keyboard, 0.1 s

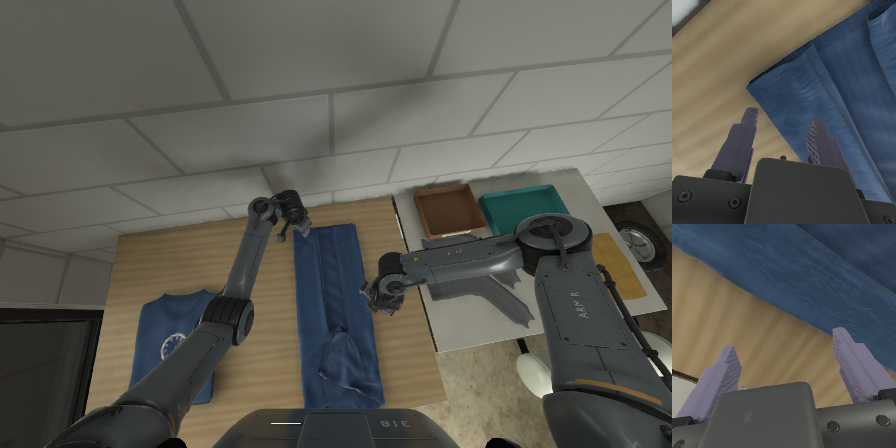R 131 815 44, 0 100 -1, -75 1 66, 90. L -136 817 300, 0 100 0, 81 1 -58, 49. Base. Head 0 69. Camera 925, 0 93 36, 100 0 0

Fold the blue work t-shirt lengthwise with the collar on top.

L> d4 e1 B 2 -2 0.7
